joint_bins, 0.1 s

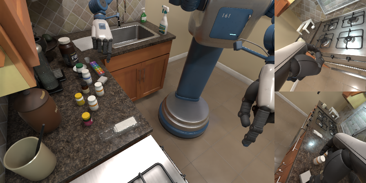R joints 62 114 -75 108 125 -42 -55, 482 -705 193, 12 -7 -99, 84 53 7, 54, tips 21 13 177, 22 115 178, 9 62 106, -14 57 94, -30 56 85. L joints 71 13 -58 90 35 -98 57, 826 -49 240, 0 0 -100, -100 0 0, 0, tips 47 -111 134, 41 -156 172, 8 -57 91, -14 -53 83, -31 -53 77. Torso joints 462. Camera 1181 -356 642, -69 -15 -70, -23 97 2

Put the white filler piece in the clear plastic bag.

133 122 123 120 135 121 107 81 128 131 128 128 127 128 128 128 128 128 128 128 128 128 128 128 128 128 128 128 128 128 0 128 128 128 128 128 128 128 128 128 128 128 128 128 128 128 128
